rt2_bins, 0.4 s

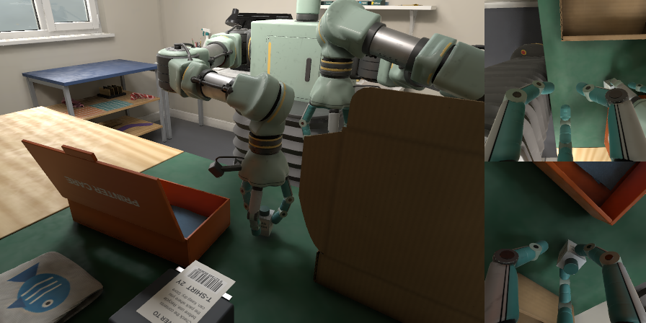R 475 138 48, 1 0 -100, -97 -25 -1, 44, tips 0 -39 147, 22 13 148, -23 12 148. L 310 194 159, 1 0 -100, 88 47 0, 41, tips 0 28 146, 25 -14 146, -25 -14 146. Camera 949 407 431, -75 -50 -43, -56 83 1

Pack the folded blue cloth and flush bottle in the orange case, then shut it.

0 130 122 179 128 128 122 203 128 128 128 128 128 128 128 128 128 128 128 128 128 128 128 182 128 128 128 128 128 128 128 128 128
